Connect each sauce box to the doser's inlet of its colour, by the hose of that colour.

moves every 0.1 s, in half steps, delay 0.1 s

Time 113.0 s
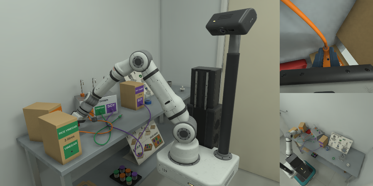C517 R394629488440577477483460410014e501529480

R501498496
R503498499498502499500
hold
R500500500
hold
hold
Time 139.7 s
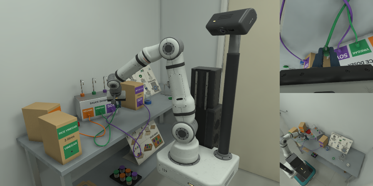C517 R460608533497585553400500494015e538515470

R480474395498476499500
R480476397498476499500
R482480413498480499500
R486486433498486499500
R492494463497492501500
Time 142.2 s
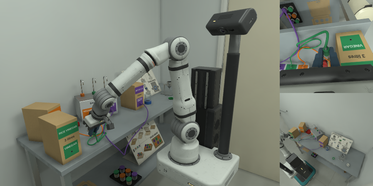C517 R439612448461586534436501423015e538515459

R459552417496492501500
R462554429497494501500
R467554456498496499500
R476550485
R488530498
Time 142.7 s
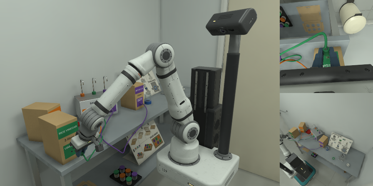C517 R429627431460586530441501419015e520520448

R498510499
hold
hold
R491498507
R483496517
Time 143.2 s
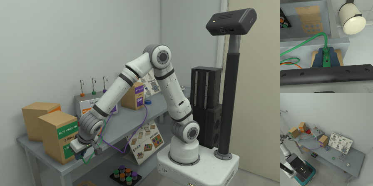C517 R427629432459586530441500419015e517522447

R483496517
R485498512
R486500510
R485500512
R482500515
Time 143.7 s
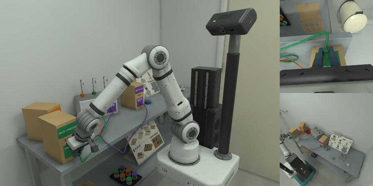C517 R423629436459586530441500419015e515522448

R477500517
R471500522
R468500523
R476500519
R485500512
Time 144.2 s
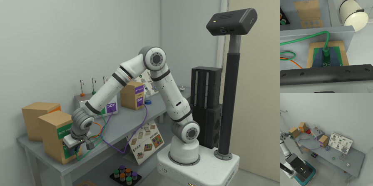C517 R418629439460587529441500420015e512523449

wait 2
R494500504
R497500503
R500500500
R503500497501500503500
hold
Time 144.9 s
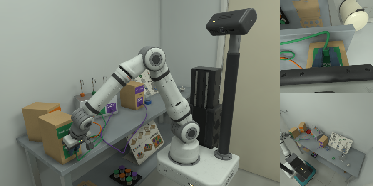C517 R418629440460587530441500420015e512523449

hold
R497498501
R492498504
R492500506
hold
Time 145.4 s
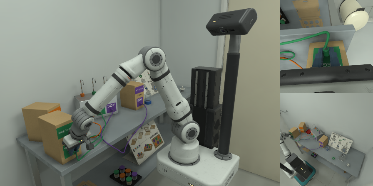C517 R418629440460587530440500420015e511524449

R495500502
R497500501501500503519
hold
hold
hold
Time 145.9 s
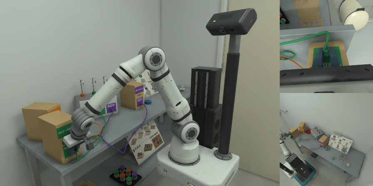C517 R417629440459586530440500420019e511524449

hold
hold
R503496499
R512476491
R522454485500500500540
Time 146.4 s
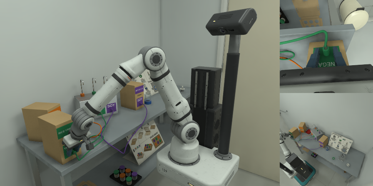C517 R418628439459586530440500420034e512523449

R533436478500500500540
R540430472501500498540
R545426469501500498540
R549428471498502499540
R543440475498502499540
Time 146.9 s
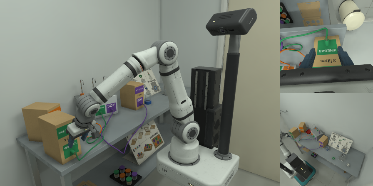C517 R428610433459586530440500420061e525518451

R533454480501502498540
R517476489501500498535
hold
hold
hold
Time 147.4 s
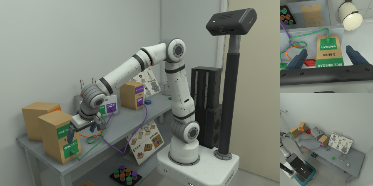C517 R434602429460587530440500420106e533516453

hold
hold
hold
hold
hold
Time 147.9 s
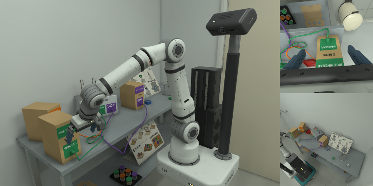C517 R434602429460587530440500420110e532516453

hold
hold
hold
hold
hold
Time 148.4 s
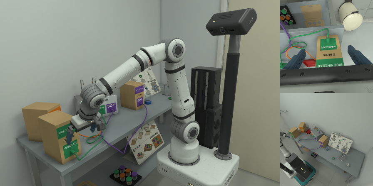C517 R434602429460587530440500420110e532516453

done
